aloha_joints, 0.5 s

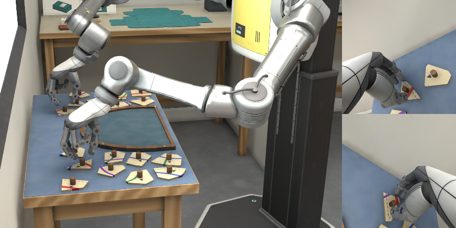R joints 79 46 -81 84 -127 71 -96, 719 -157 45, 0 0 -100, 94 -35 0, 30, tips 15 27 134, 26 73 135, 7 73 135, -11 44 71. L joints 49 37 -40 86 34 -74 43, 786 241 46, 0 0 -100, -100 1 0, 29, tips 15 -28 135, 26 -74 135, 7 -74 135, -11 -43 71. Torso joints 662. Base. Camera 1172 1552 679, -41 -84 -36, -90 44 1
[0.851, 0.650, -0.694, 1.497, 0.589, -1.287, 0.755, 0.28, 0.015, -0.028, 0.135, 0.026, -0.074, 0.135, 0.007, -0.074, 0.135, -0.011, -0.043, 0.071, 1.385, 0.804, -1.418, 1.471, -2.220, 1.242, -1.672, 0.29, 0.015, 0.027, 0.134, 0.026, 0.073, 0.135, 0.007, 0.073, 0.135, -0.011, 0.044, 0.071, 0.662, 0.000, 0.000, 0.000]

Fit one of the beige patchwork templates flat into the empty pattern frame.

[0.850, 0.650, -0.694, 1.497, 0.589, -1.287, 0.755, 0.28, 0.015, -0.028, 0.135, 0.026, -0.074, 0.135, 0.007, -0.074, 0.135, -0.011, -0.044, 0.071, 1.362, 0.786, -1.433, 1.458, -2.254, 1.222, -1.652, 0.13, 0.016, 0.035, 0.134, 0.026, 0.064, 0.135, 0.007, 0.064, 0.135, -0.011, 0.043, 0.071, 0.662, 0.000, 0.000, 0.000]
